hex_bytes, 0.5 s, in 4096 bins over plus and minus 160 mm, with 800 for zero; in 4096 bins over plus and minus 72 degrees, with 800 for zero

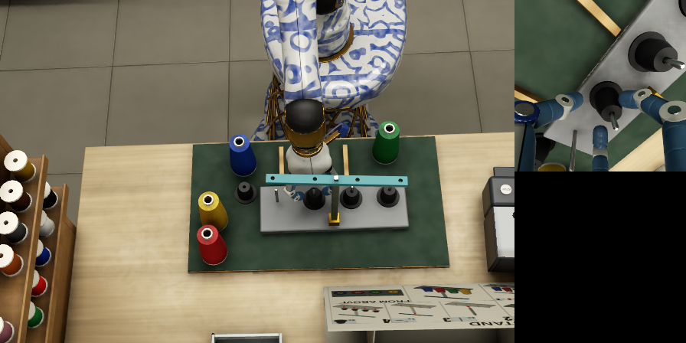R 10 1430 640, 4 99 -13, 16 -13 -98, 44, tips 0 -30 146, 27 16 146, -25 15 146. Base. Camera 2401, -6 90 43, 100 7 0

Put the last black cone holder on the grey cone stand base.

69F75E6747F284A600ACF8007F08008008008007EE7FB800800800800
